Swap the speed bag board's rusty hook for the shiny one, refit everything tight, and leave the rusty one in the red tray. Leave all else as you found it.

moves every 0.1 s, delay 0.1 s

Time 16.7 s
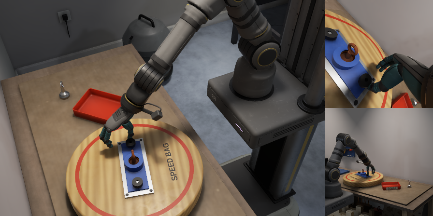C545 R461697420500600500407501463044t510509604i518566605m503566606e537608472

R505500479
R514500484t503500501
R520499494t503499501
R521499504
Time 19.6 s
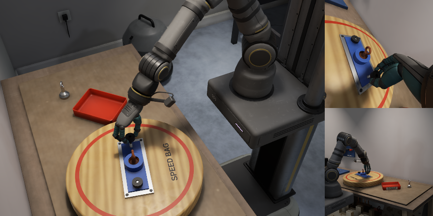C545 R470692420500600500420501440021t513521604i518554605m503555605e540605482

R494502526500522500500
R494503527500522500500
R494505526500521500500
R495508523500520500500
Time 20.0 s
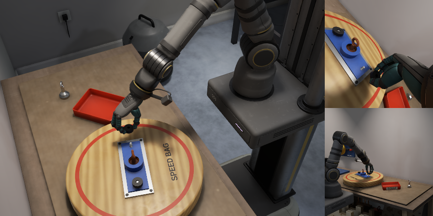C545 R468692430501600500406501466021t513521604i518554605m503555605e547603478

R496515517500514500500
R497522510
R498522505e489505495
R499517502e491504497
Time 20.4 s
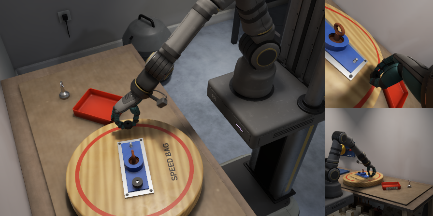C545 R467697435501600500402500480021t513521604i518554605m503555605e546603476

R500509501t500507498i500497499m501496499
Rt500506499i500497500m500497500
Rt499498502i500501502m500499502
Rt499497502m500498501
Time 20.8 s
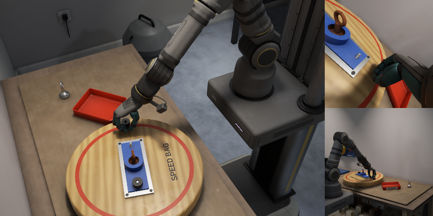C545 R467701436501600500402501481003t513532602i518547603m504549603e543604475

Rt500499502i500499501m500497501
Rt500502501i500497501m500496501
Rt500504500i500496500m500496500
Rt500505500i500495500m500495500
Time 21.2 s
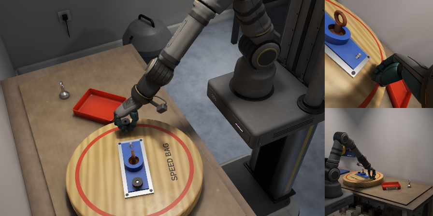C545 R467701436501600500402501481003t513531605i518547606m503546606e543604475

R499494500t500495500i500506500m500507500
R499483500t500488500i500513500m500514500
R500468499t500483500i500518500m500518500
R501454495t500483500i500516500m500516500
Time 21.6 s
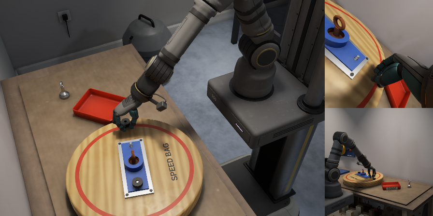C545 R466698436500600500402500481014t513526605i518553606m503553605e544604476

R504451483500502500500t500489500m500511500
R507459465500505500500
R510474450500508500500
R511489441500510500500
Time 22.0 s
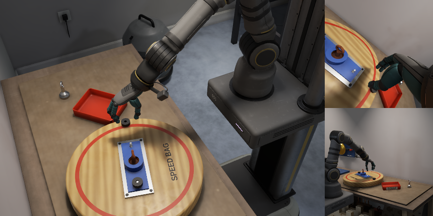C545 R468682428500600500401500484041t513513605i518566606m503566605e550602478

R512499437500510500500
R512504435500510500500
R512505436500510500500
R512505439500510501500
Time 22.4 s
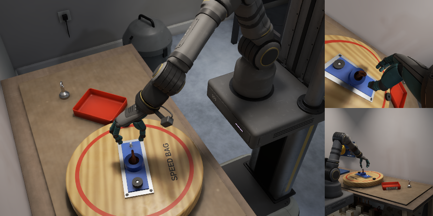C545 R472682405501600500400501497041t513512605i518566606m503567605e544605469

R510504447500508501500
R507503461499506501500
R504502476
R502501489499502500500
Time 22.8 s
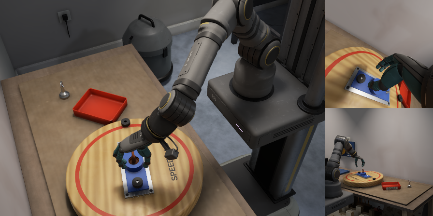C545 R476683388500600500400500506041t513512605i518566606m503567605e538613456

hold
hold
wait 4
R499498502
hold
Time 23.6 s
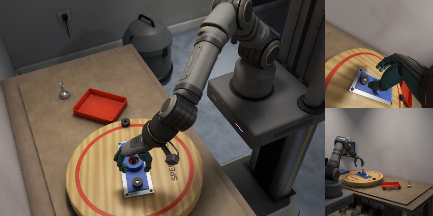C545 R476683386500600500400500507041t513512605i518566606m503567605e537615454

R500499501
hold
hold
hold
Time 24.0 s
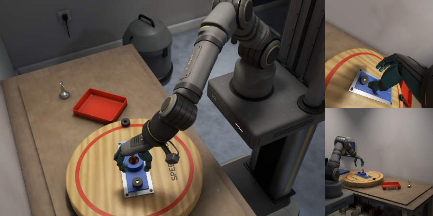C545 R476683386500600500400500507041t513512605i518566606m503567605e538615454

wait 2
R499508501
R499518501
R500529501e492508495
R500534500
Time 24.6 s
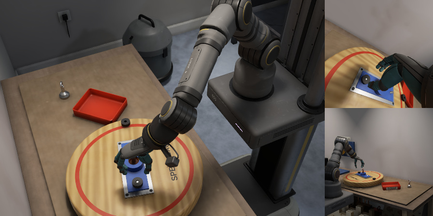C545 R476688386500600500400500507041t513512605i518566606m503567605e537616453

R500531500
R500525500501499500500
R500515501
R500507501500500500500
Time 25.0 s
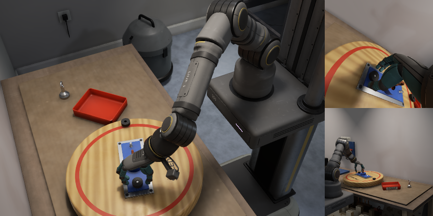C545 R476697386500600500400500507041t513512605i518566606m503567605e535618452

hold
hold
hold
R499499501500496500500t500506500i500494500m500494500
R500499501500492500500t500511500i500489500m500489500
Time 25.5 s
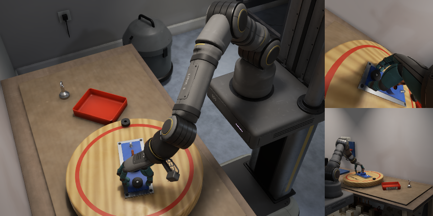C545 R476698386500600500400500507041t513512605i518566606m503567605e534619451

R500499501500489500500t500506499i500496499m500498499
R500500501500489500500t501516496i499490497m500495498
R499499500500488500500t500503500i500497500m500496500
R499499500500486500500t500497501i500502501m500496501
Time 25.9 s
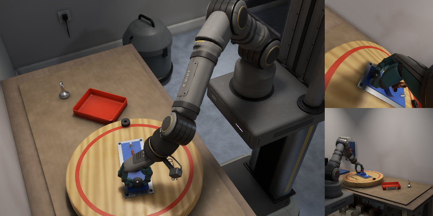C545 R477698386500600500400500496025t513522604i518558605m503560605e535618453

R499499501500481500500t500498501i500502501m500499501
R499500501500475499500t501513497i500493498m500499499
R499500501500467499500t502523492i500486495m500495497
R499500501500461499500t501519494i500489497m500496498
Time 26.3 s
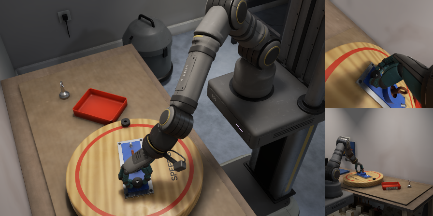C545 R477698386500600501403500474023t514521605i518557605m503557605e534616457

R499500501500457500500t501520493i499489497m500495498
R499500501499455500500t501523491i499487496m501494498e467512538
R498500501499454500500t501525489i499485494m501493497
R497499501499456499500t502527489i499483494m501492497
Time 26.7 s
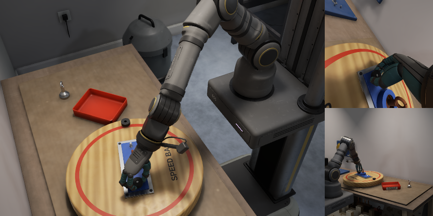C545 R477699386500600502427501431019t514524604i518555605m503556604e528616466

R497499500499470500500t501525489i499485494
R497499500499485500500t501525490i499486495m500493498
R497499500499495500500t500524490i499487495m500494498
Rt500523491i499488496m500495498
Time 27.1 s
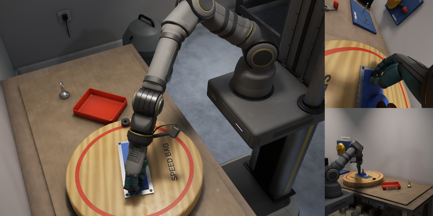C545 R477698386499600501461501408019t515523604i518555604m503555604e516625477

Rt499521492i500489496
Rt499520493i500489497m500496499
Rt499515495i500492498m500497499
R497499499t500505499i499497500m500499500
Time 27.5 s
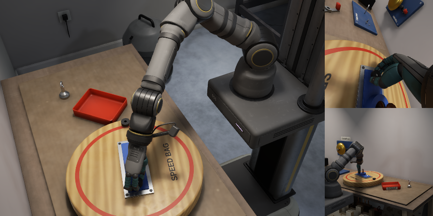C545 R477698386500600500461500408019t515523604i518555604m503555604e516625478

R497499498t500499500i499500500m500501500
R497499497i499501500
R496500496t500500499i500502500m500502500
R496500495t499500500i500503500m500503500
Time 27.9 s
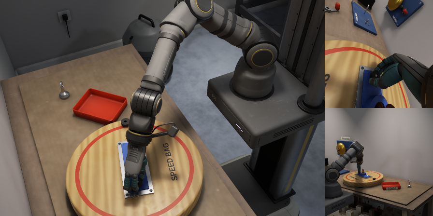C545 R476698386500600500461500408024t516519605i518555605m503556604e516625477

R495500494t499497499i500507500m500506500
R489500495t497495499i500509500m500509500
R482500495t496497499
R481500490t495500500m500504501
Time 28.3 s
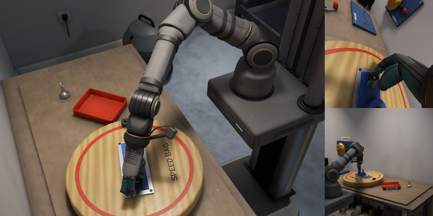C545 R475698384500600500461500408039t516510604i518562605m503562604e515627476

R485499484t496503500i500502500
R494499480t498505500
R504499479t500507500
R513499484t502506501
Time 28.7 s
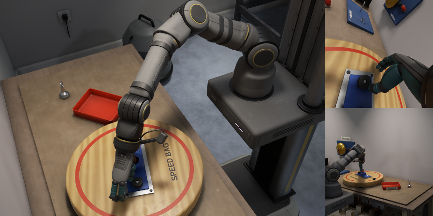C545 R469698379500600500461500408046t509508604i518566605m503566605e513632472

R520500491t503505501
R522500502t504502501
R519500511t505500501
R510500519t504497500
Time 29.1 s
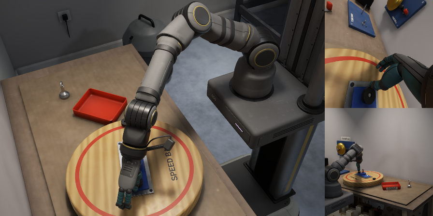C545 R475698375500600500461500408037t510517604i518566605m503566605e515630469

R501500523t502495500
R490499521t500494500
R482499515t498493500
R477500505t494495500
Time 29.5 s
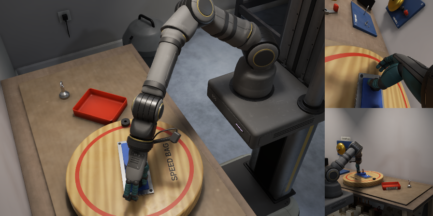C545 R477698381500600500461500408039t518515605i518566605m503566605e516626474

R476500495t492500500
R483500485t493504500e491519488
R492499479t496507500
R504499479t498507500
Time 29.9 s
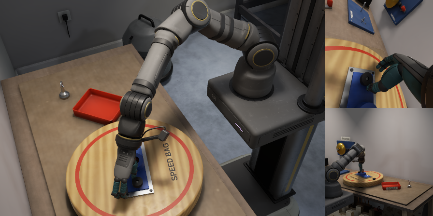C545 R470698381500600500461500408048t511506605i518566605m503566605e513630473

R513499483499500500500t501507500
R520500492t503505500
R522500502t505503500
R518499512t505500500
